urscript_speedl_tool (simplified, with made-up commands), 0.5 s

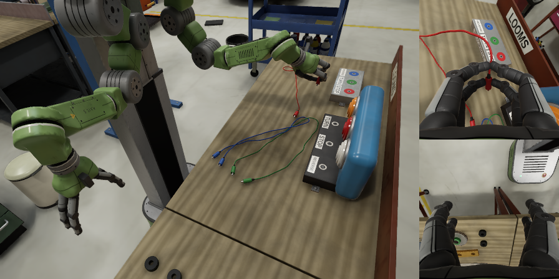R -350 527 350, 0 100 0, 49 0 87, 126, tips 18 -74 147, 18 74 147, -18 74 147, -18 -74 147. L 365 523 854, 70 65 29, 60 -33 -73, 0, tips 19 8 143, 18 -5 141, -18 -12 144, -18 11 144. Base. Camera 1513, -7 69 72, 99 11 0

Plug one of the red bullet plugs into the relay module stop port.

right: speedl(in_tool([0.000, 0.000, 0.000, 0.00, 0.00, 0.00]), a=5)
right: rq_move(0)
right: set_thumb([0.000, 0.000, 0.000])
right: set_index([0.000, 0.000, 0.000])
right: set_middle([0.000, 0.000, 0.000])
right: set_ring([0.000, 0.000, 0.000])
left: speedl(in_tool([0.053, 0.063, 0.066, -0.49, 0.67, 0.49]), a=5)
left: rq_move(255)
left: set_thumb([0.000, 0.000, 0.000])
left: set_index([0.000, 0.000, 0.000])
left: set_middle([0.000, 0.000, 0.000])
left: set_ring([0.000, 0.000, 0.000])
set_base([0.000, 0.000, 0.000])
